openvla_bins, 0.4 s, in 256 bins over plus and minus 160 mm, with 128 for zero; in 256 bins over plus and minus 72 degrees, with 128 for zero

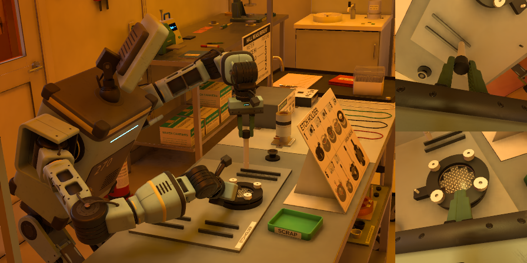R 107 193 1734, 47 27 84, 85 13 -51, 0. L 162 5 1915, 4 94 34, -100 6 -4, 25. Base. Camera 832, -5 -94 -34

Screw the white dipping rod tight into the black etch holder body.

128 128 128 128 128 128 0 125 135 105 124 50 100 45 128 128 128
